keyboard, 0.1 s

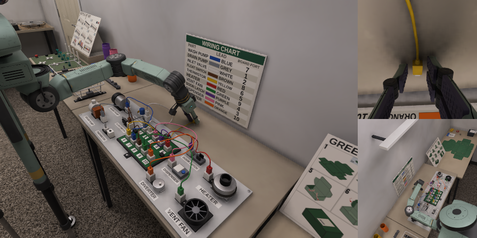R 90 563 824, 40 88 25, -53 0 85, 30. Base. Camera 1450, 2 57 82, 100 -3 0

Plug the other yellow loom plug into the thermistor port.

> x30
